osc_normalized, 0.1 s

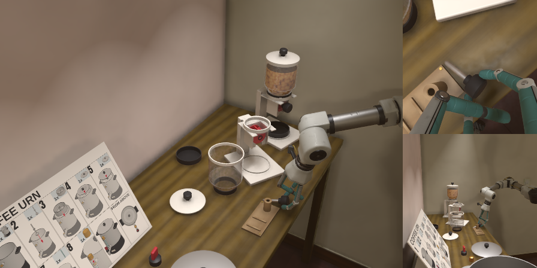R 360 -575 34, 21 -25 -95, -96 13 -24, 56, tips 0 53 155, 24 10 204, -23 10 204. Base. Camera 513 465 986, 9 -82 -56, -99 -11 -1

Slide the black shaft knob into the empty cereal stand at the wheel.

[0.001, -0.004, 0.102, 0.006, -0.002, -0.014, 0.52, 0.000, 0.000, 0.000, 0.000, 0.000, 0.000, 0.000, 0.000, 0.000, 0.000, 0.000, 0.000]
